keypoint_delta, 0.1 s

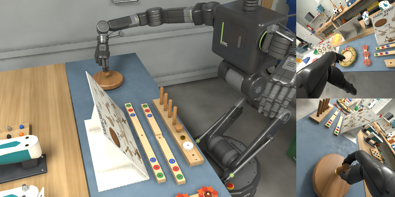R -233 758 1367, -2 100 -2, 4 -2 -100, 20, tips 16 29 124, 23 64 125, 7 64 126, -10 43 56, -22 42 51. L 361 468 652, 0 100 0, 70 0 71, 96, tips 15 12 123, 21 -106 124, 4 -106 125, -13 -107 122, -28 -104 102. Base. Camera 852, 0 58 82, 100 0 0

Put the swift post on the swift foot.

R500505500501499485499500514t502527490i498487496m499485494r500500500l500500500 L500500500 B500500500
